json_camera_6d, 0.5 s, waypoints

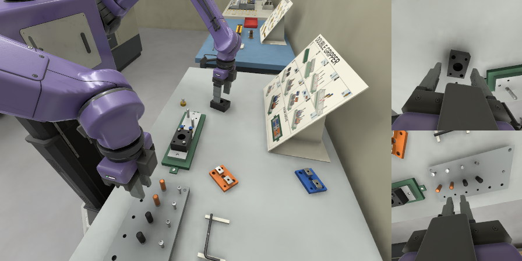R -117 119 385, 0 73 68, -27 65 -71, 19. L 110 -150 766, 0 74 68, -58 55 -60, 73. Base. Camera 471, 0 -73 -68
{"right": {"position": [-0.117, 0.119, 0.385], "rotation": [0.962, 0.183, -0.203, -0.273, 0.653, -0.706], "gripper": 0.019}, "left": {"position": [0.110, -0.150, 0.766], "rotation": [0.811, 0.392, -0.434, -0.584, 0.550, -0.596], "gripper": 0.073}, "base": [0.000, 0.000, 0.000]}

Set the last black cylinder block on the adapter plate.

{"right": {"position": [-0.117, 0.119, 0.385], "rotation": [0.962, 0.183, -0.203, -0.273, 0.653, -0.706], "gripper": 0.019}, "left": {"position": [0.107, -0.119, 0.791], "rotation": [0.812, 0.391, -0.434, -0.584, 0.550, -0.597], "gripper": 0.073}, "base": [0.000, 0.000, 0.000]}
